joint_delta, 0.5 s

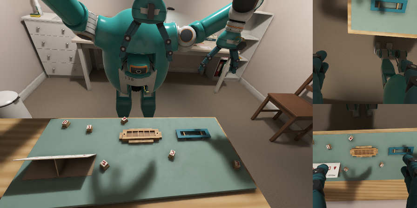R joints 145 45 -79 97 127 -94 -5, 372 13 344, 0 0 -100, 0 100 0, 126, tips 0 -75 146, 12 74 147, -12 74 147. L joints 58 126 -12 131 -49 88 -48, 296 327 271, 0 0 -100, 0 -100 0, 126, tips 0 75 145, 12 -74 147, -12 -74 147. Torso joints 425. Base. Camera 810 -34 504, -76 17 -63, 14 98 11

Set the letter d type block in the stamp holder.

R483552484571490528576474t500515499i500482499m500482499 L499500502500500500501500 B500500500
